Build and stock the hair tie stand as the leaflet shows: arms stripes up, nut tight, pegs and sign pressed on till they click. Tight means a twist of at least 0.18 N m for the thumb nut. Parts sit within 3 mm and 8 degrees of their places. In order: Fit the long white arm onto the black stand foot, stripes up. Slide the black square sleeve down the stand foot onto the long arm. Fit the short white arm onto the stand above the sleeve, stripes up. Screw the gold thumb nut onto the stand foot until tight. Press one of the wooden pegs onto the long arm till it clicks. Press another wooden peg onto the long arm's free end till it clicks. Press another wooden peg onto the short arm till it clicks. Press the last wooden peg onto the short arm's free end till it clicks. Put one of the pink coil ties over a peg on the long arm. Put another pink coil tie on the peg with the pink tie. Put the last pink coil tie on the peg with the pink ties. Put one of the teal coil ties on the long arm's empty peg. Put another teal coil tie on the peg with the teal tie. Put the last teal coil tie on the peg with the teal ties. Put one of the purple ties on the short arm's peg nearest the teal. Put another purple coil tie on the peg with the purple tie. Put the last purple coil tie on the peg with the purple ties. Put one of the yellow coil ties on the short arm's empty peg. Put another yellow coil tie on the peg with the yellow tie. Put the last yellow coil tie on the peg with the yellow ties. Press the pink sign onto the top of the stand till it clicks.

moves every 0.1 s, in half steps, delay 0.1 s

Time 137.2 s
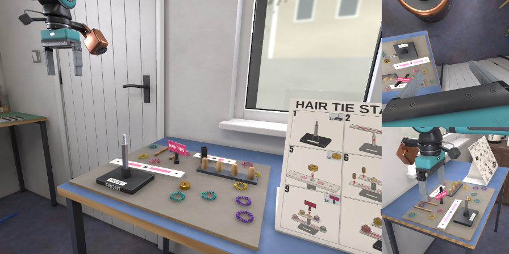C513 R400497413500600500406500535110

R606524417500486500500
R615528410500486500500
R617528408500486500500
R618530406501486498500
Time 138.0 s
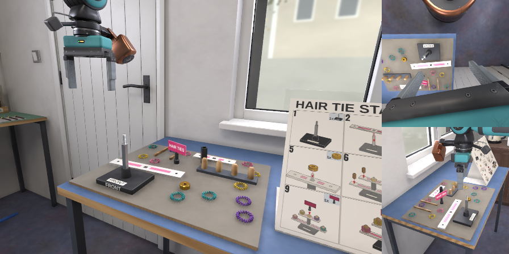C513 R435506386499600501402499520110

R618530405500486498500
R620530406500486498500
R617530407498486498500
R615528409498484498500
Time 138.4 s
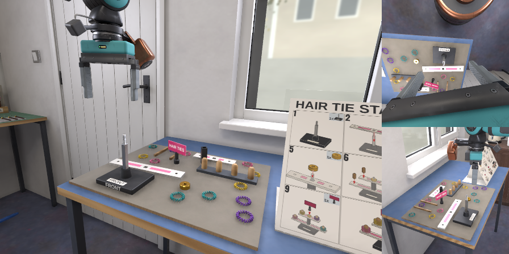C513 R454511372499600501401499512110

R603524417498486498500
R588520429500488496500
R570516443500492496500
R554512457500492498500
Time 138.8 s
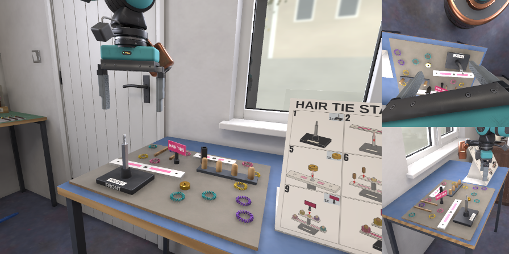C513 R469515359499600501400499505110

R537508470
hold
R508500492
hold
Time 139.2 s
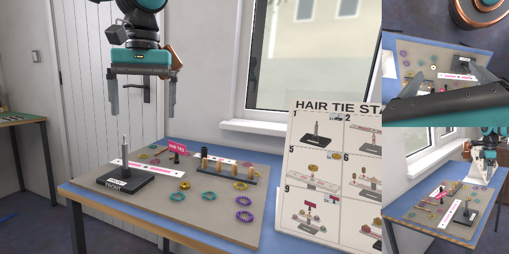C513 R475516355499600501400499502110

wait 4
R496496498
hold
hold
hold
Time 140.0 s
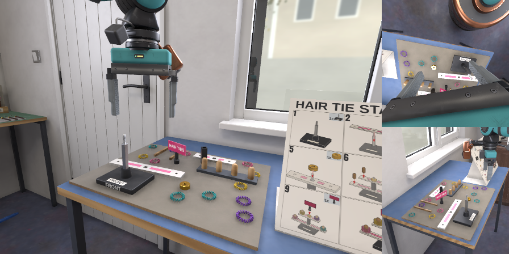C513 R476516354500600500400500502110

R496496500500498500460
R492498512500492500460
R489498524500482500460
R483502542500470500461
R477504556500460500500
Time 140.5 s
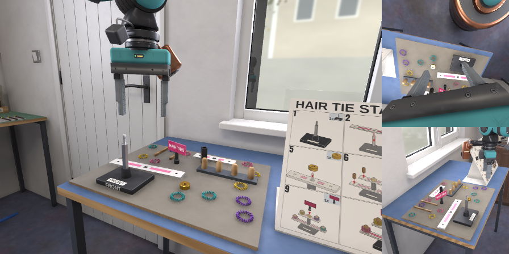C513 R475516356500600500400500499070

R475508563500454500500
R472510567500452500500
R473514568500452500500
R472516569500452500500
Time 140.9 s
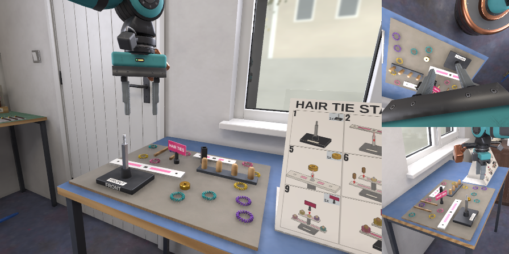C513 R472517365500600500403500476050

R471520569500452500500
R472524569502452501500
R471528568502452501500
R473532568502452501500
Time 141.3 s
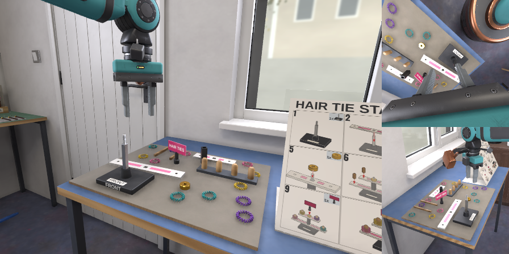C513 R468521376500600499413500451050

R472538568500452500500
R472544567500452500500
R472554569500452500500
R472562568503452500500
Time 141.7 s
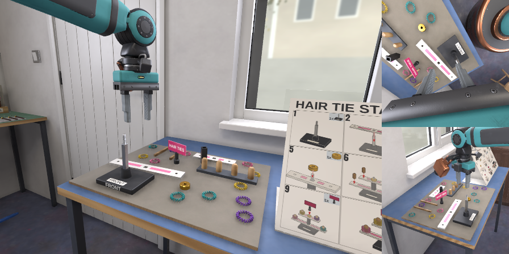C513 R464527387500600499429500430050

R472576568503452500500
R475590565501452502500
R478604556500458500500
R482612545500466500500
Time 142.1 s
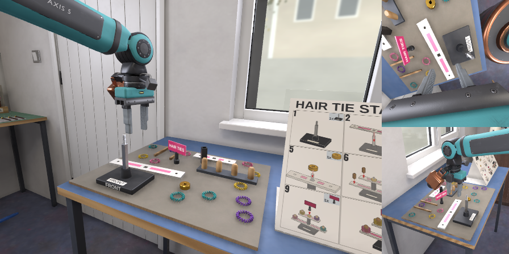C513 R459538398500600500449500414050

R486606530502478499500
R490592517502486499500
R495570509
R497548503
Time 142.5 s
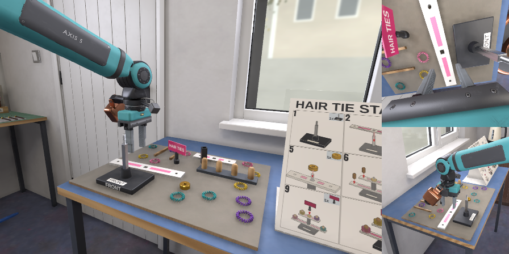C513 R457555404500600500463500407050

R498528501
hold
hold
hold
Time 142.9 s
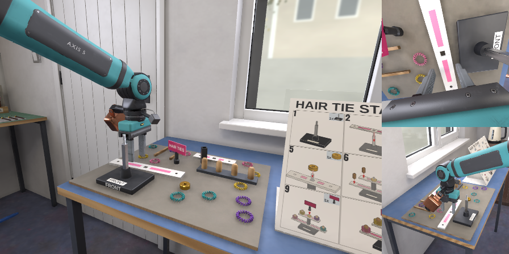C513 R457562405500600500465500406050

hold
R497506497
R495516498
R495528498
R497534499
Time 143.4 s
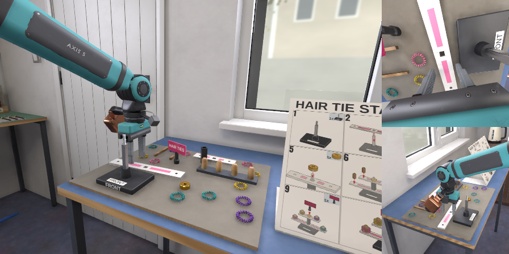C513 R457564404500600500465500406050

R497532499
R497526499
R497516499
hold
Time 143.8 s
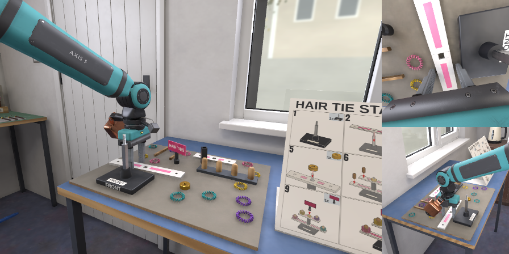C513 R456569404500600500465500406050

hold
R499498498
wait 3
R499496498500500500460
R499498498500500500460
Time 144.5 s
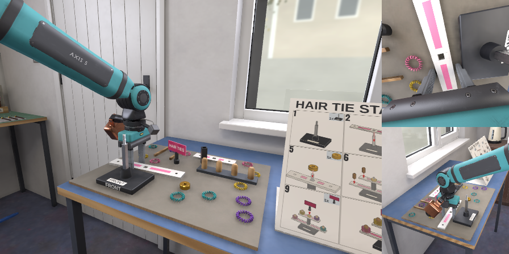C513 R457570404500600500465500406050

R497498499500500500460
hold
R497494499
R497472499
R499444498
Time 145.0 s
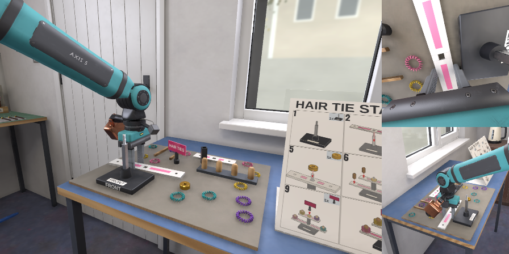C513 R456569404500600500465500406039

R499410496
R498386494
R493370486500502500500
R489364476
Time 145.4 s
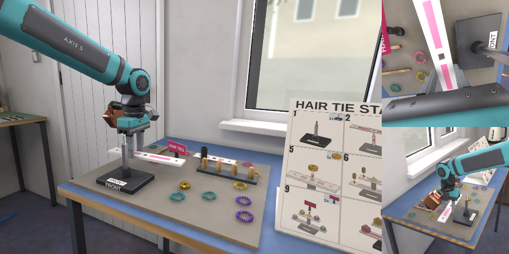C513 R456556404500600500465500406039

R481366460500504500500
R474374444500506500500
R469394431498508501500
R465416423498508501500
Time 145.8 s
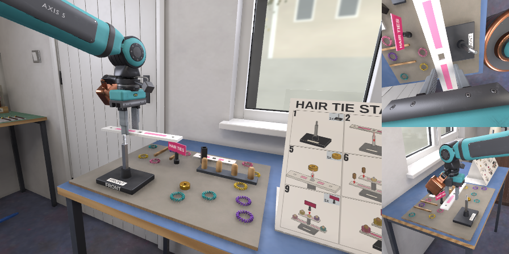C513 R454536398500600500462500407039

R468444427498508501500
R471468436
R480494454500504500500
R488514473
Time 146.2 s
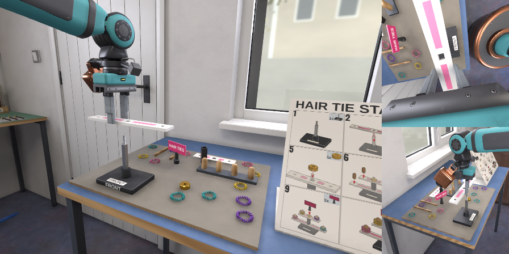C513 R449527387500600500459500409039

R493526485
R497528495
R498520496
hold
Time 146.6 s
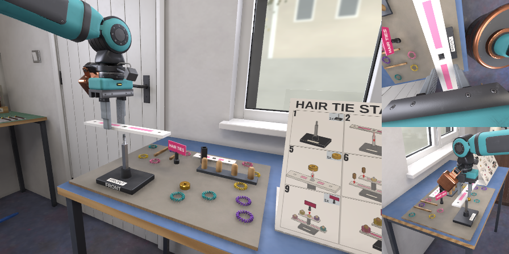C513 R448531385500600500458500409039

R497502499
hold
hold
R497506499
R497514497
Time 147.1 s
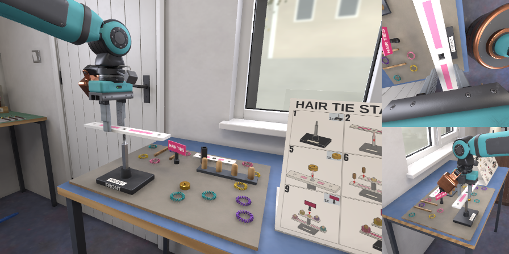C513 R448532385500600500458500409039

R497526497
R497534499
R497534499
R497530499
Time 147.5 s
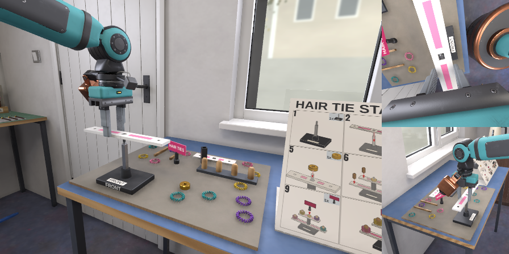C513 R447537385500600500458500409039

hold
R499508498
hold
hold
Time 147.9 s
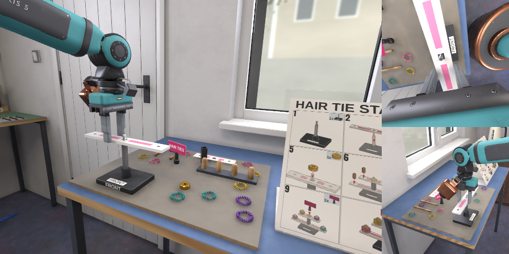C513 R447540385500600500458500409039

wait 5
R497498499
R497502499
R497506499
R497508499
R499508498
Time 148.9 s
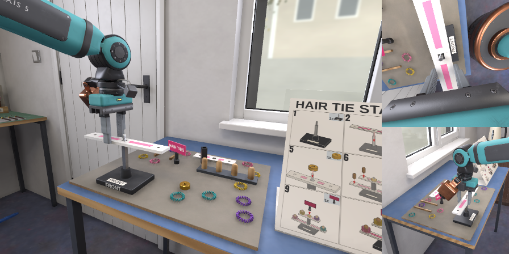C513 R447541385500600500458500409039

R499508498
hold
hold
hold
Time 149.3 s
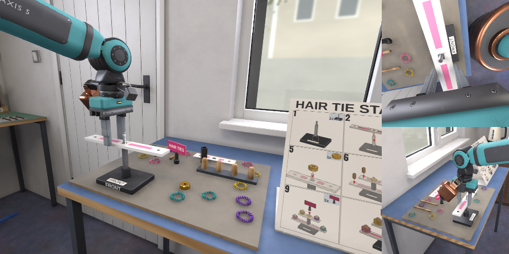C513 R447542385500600500458500409039

hold
R497518499
R497538499
R497560499
R497566499500502500500
